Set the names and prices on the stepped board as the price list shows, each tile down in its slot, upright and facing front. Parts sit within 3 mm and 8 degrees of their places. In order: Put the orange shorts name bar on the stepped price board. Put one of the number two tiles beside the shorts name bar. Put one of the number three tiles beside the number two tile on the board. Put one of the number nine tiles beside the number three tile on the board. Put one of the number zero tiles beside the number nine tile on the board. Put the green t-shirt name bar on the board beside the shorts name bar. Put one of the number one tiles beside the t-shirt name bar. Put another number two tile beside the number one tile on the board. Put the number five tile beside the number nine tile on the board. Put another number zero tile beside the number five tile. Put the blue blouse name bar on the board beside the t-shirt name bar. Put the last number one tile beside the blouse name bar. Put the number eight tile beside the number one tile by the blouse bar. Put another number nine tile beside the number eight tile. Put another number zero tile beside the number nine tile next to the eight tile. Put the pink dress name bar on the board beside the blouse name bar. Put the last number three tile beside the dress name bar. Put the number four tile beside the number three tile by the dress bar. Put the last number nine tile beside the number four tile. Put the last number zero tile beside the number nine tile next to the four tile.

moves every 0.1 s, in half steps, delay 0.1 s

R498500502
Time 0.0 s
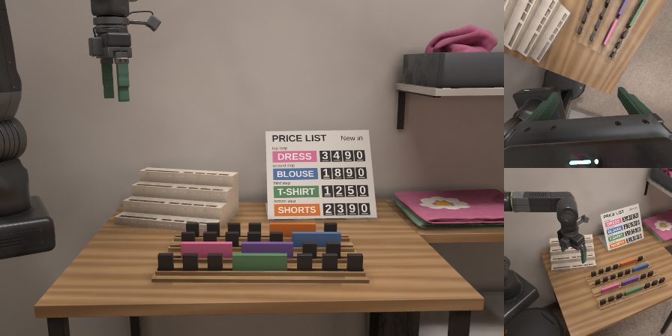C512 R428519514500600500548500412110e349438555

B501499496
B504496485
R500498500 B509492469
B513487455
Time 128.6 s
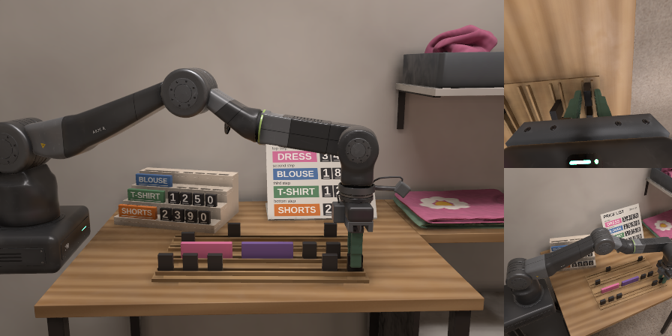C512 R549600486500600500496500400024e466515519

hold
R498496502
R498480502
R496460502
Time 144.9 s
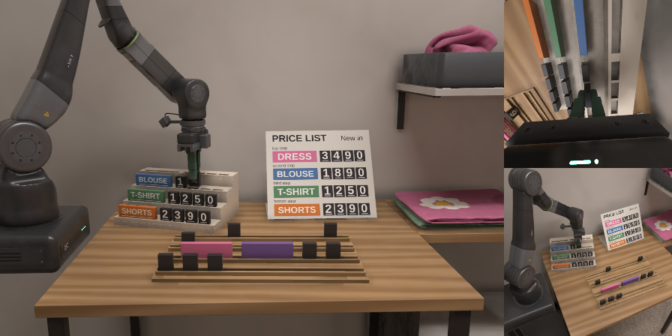C512 R459579589500600500529500596011e403449568

R492502501
R494506500
R498510500
R498512498
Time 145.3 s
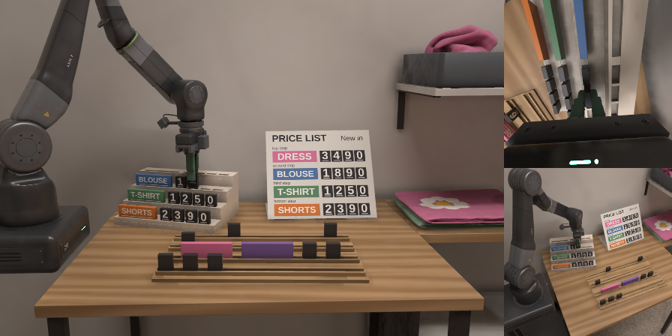C512 R458580590500600500529500596011e403449569

R498510498
R498510500
R500510500
hold
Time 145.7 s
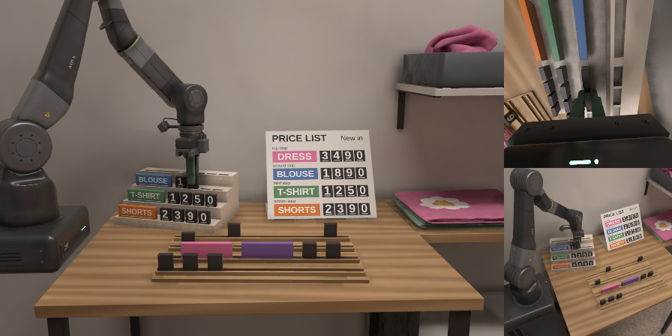C512 R458583590500600500529500596011e405450570

hold
hold
R498500498500500500513
hold
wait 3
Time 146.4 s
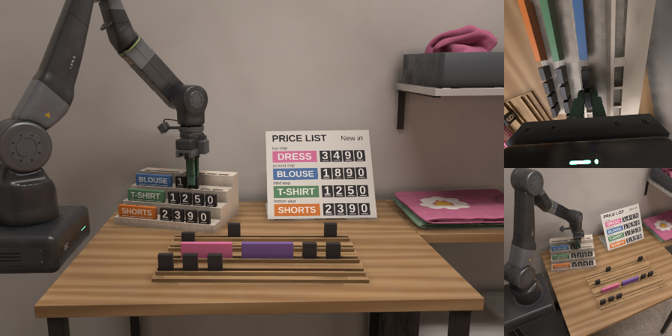C512 R458583590500600500529500596012e405451570

hold
R500488500
R500466500
R509452491500506500500
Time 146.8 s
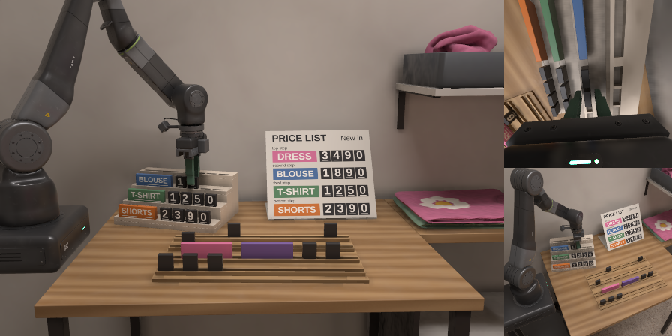C512 R458582590500600500529500596024e405450570

R528452480500516500500
R548464468500530500500
R559476463500544500500
R563488459500556500500
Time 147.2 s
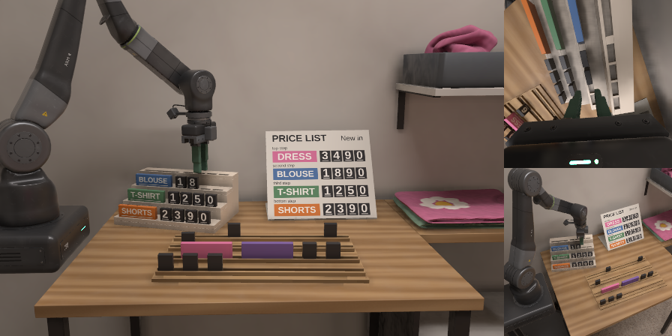C512 R465573585500600500545500589024e403448565

R563494459500562500500
R563496459500566498500
R563498459500568498500
R561502459500568500500
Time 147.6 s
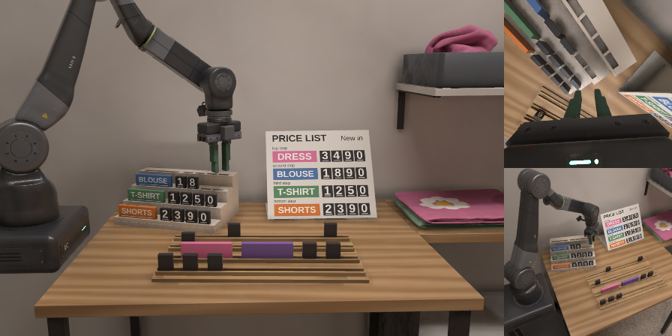C512 R479571577500600500581500559024e410451562

R561504459500568500500
R563504459500568500500
R563504459500566500500
R563506461498566498500
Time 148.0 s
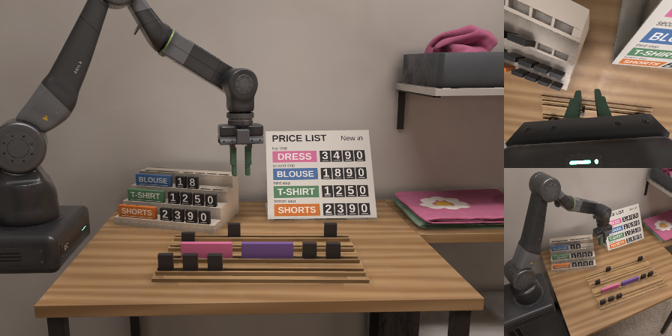C512 R493572568499600501599500512024e420455560

R561508461498568498500
R561508461500568500500
R561510459500568500500
R561512459500568498500
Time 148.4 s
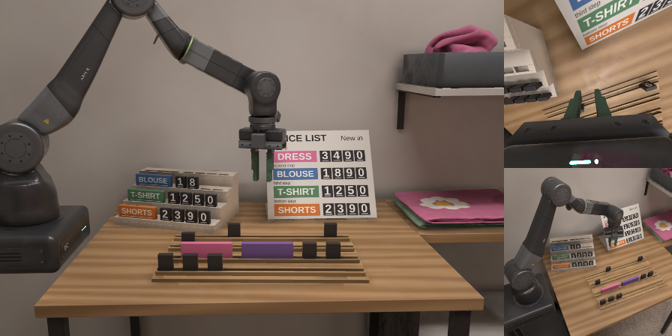C512 R507574559499600500593501462024e430462557

R561512461500568498500
R561514461500566500500
R561516461500566500500
R561516461500568498500
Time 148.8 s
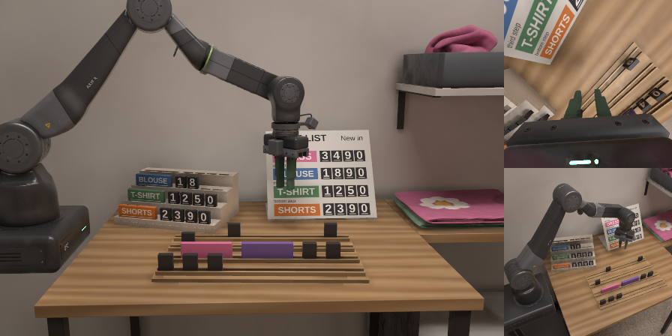C512 R521578551499600500562500422024e440470554

R559518461500568498500
R559522461500564500500
R559524463500558500500
R557530463500546498500
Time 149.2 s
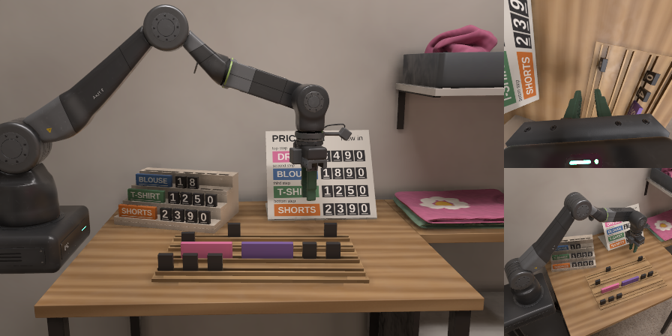C512 R534582542499600500518500402024e450481550

R551536466500532498500
R540540473500520498500
R523536486
R508524495
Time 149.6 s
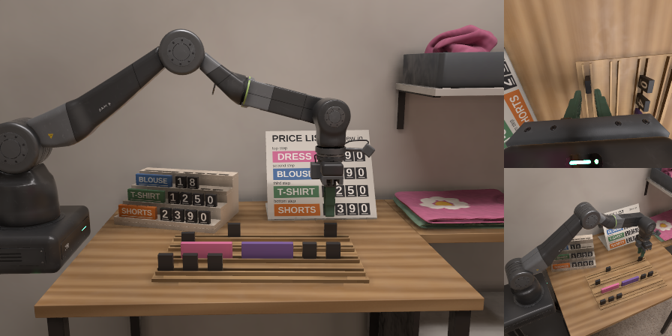C512 R544591536500600500496500400024e459494546

R500510500
R498502500500500500500
hold
hold
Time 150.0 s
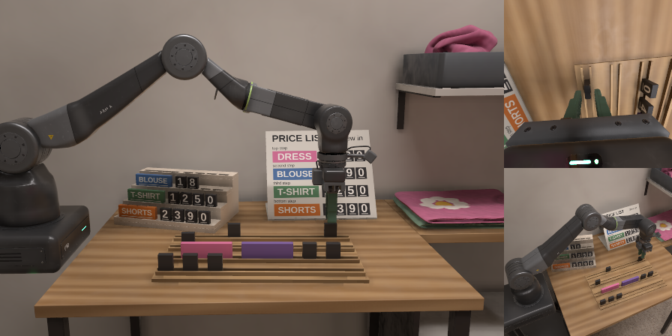C512 R545593536500600500496500400024e460497546

R498516500
R496532500
R496534500
R498522500500498500476
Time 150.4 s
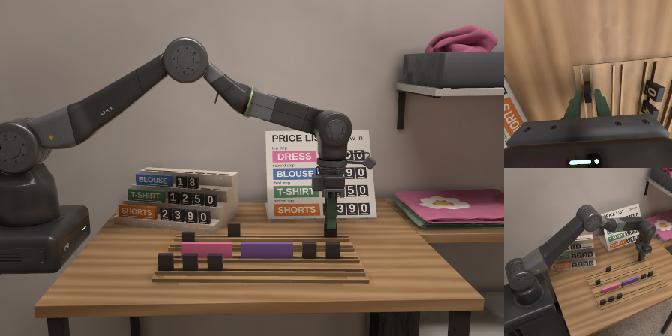C512 R545598536500600500496500400024e461499546

R498510500
R498502500
hold
hold
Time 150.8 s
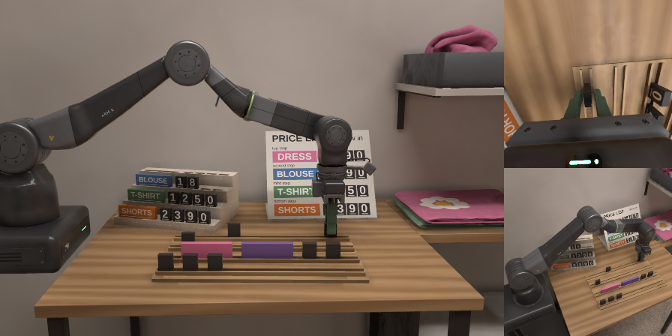C512 R545600536500600500497500400020e462500546

hold
R498494500
R498480500
R496462500
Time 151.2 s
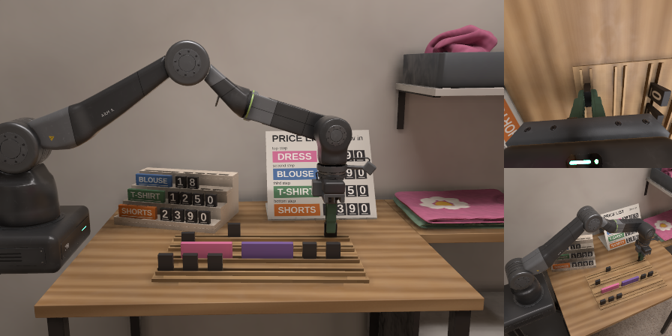C512 R545600536500600500497500400011e462500546

R485448509500490500500
R469444519500476500500
R454448530500460500500
R445460535500446500500
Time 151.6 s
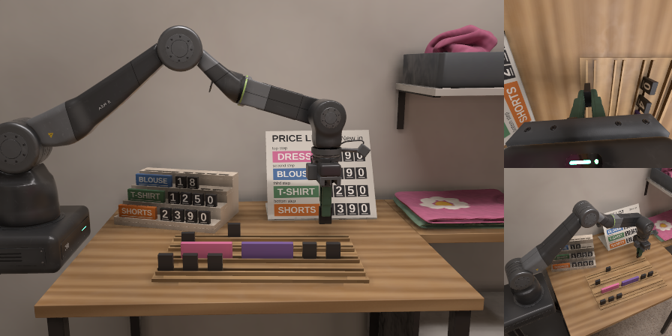C512 R541589538500600500509500400011e458492547

R441468539500434500500
R439472539500428500500
R437476539500426500500
R437478539500426502500
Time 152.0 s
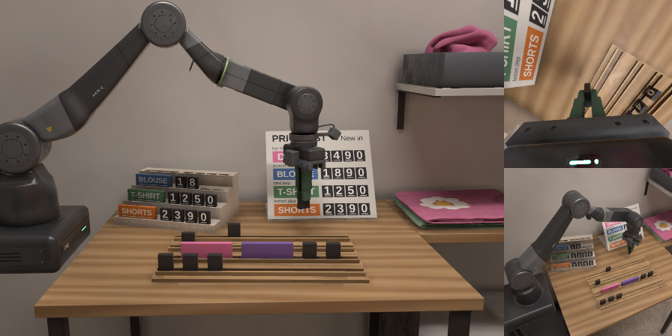C512 R528582547500600500556500417011e448479551

R437480541500426502500
R435482541500426500500
R435482539500426500500
R435484539500426500500
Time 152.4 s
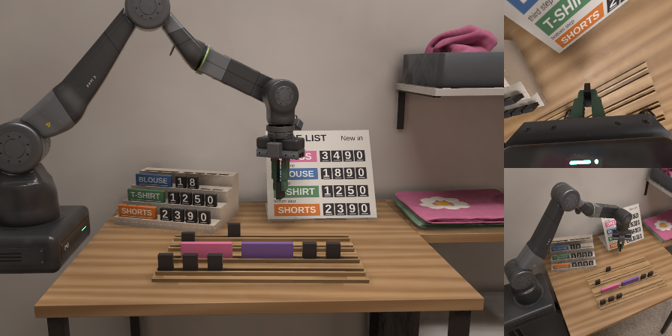C512 R516579555500600500588500453011e438469555

R437486541500426500500
R437488541500426500500
R435488539500426500500
R435490539500426500500
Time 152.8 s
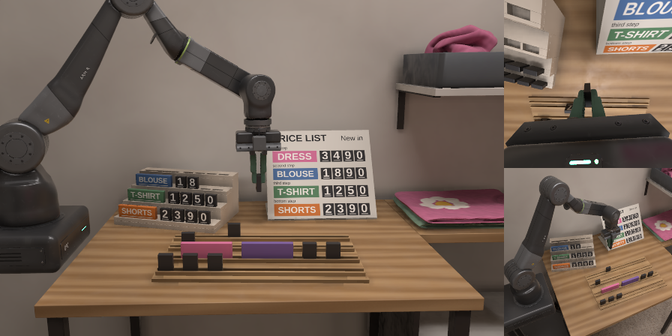C512 R503576564500600500600500507011e429461559

R435490541500426502500
R435492541500426502500
R435494541500426500500
R435496541500426500500
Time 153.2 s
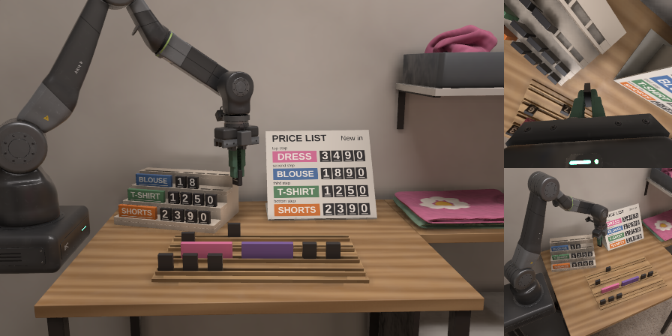C512 R487574574500600500576500564011e419455562

R435498539500432500500
R435502539502442500500
R439508537502456500500
R446514533500472500500
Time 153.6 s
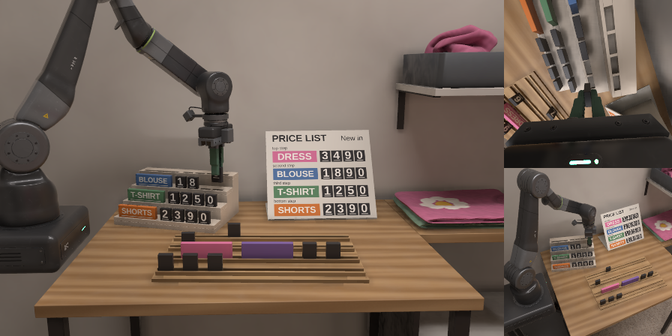C512 R474575583500600500538500592011e410451565

R466518521500486502500
R485520507
R496514500
hold
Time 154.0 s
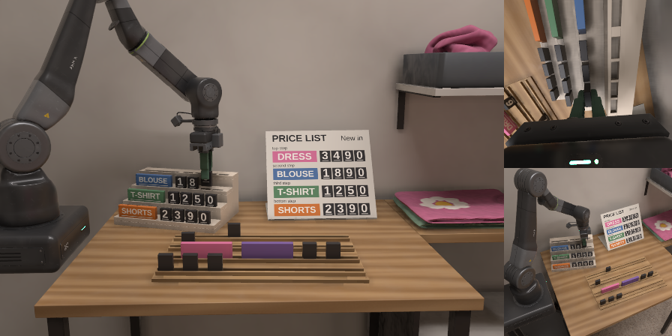C512 R468578587500600500529500596011e408451568

hold
hold
R496498498
R492498501
R492502501
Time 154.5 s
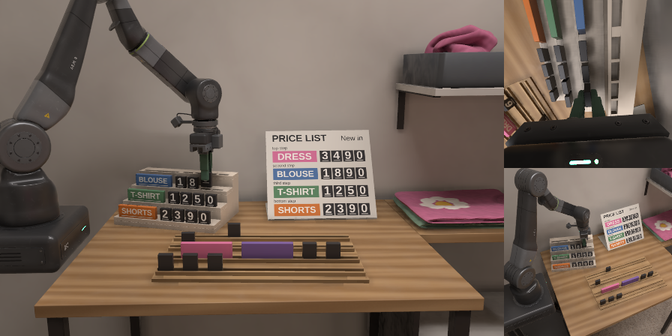C512 R467579587500600500529500596011e408451568

R494506500
R496510498
R498510498
R498510498
